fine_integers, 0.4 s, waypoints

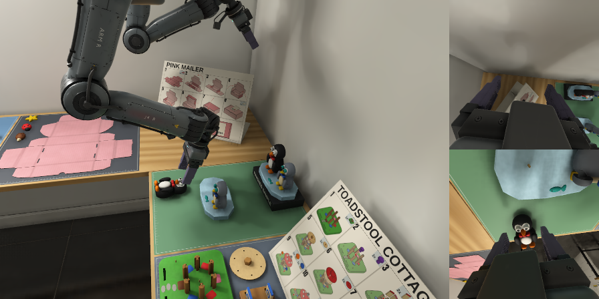R 117 -160 859, -34 -5 -94, 13 -99 0, 68. L 410 252 1180, 56 0 -83, 0 -100 0, 94. Base. Camera 107 -920 1514, 15 79 -59, 99 -15 5
11654,-15961,85853,30628,1968,-5421,6787,40976,25190,117983,-30017,-25,-9222,9400,0,0,0

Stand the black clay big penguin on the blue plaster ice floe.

9800,-15769,80063,30523,2622,-5376,6787,40967,25179,117975,-30025,-29,-9220,9400,0,0,0
